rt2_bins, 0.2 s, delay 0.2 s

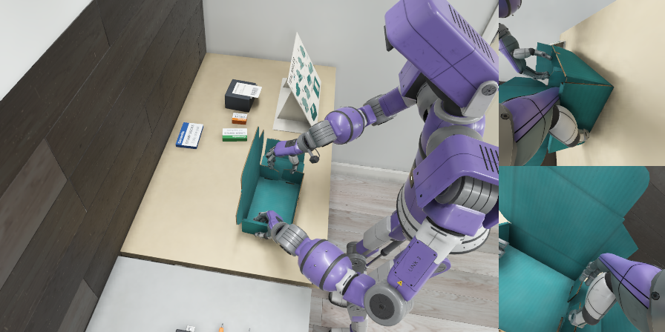R 405 -148 96, 4 0 -100, 99 -16 4, 57, tips 15 11 124, 21 83 125, 4 83 125, -12 84 122. L 452 76 22, 65 -3 -76, 8 100 3, 6, tips 14 -37 124, 21 -58 124, 5 -58 124, -12 -59 122. Base. Camera 390 756 1147, 9 -65 -76, -99 -16 1

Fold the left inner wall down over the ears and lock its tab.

0 123 137 133 126 128 155 90 128 128 128 128 128 128 128 128 128 128 128 128 128 128 128 128 128 128 255 128 127 127 127 128 127 128 128 128 128 128 128 128 128 128
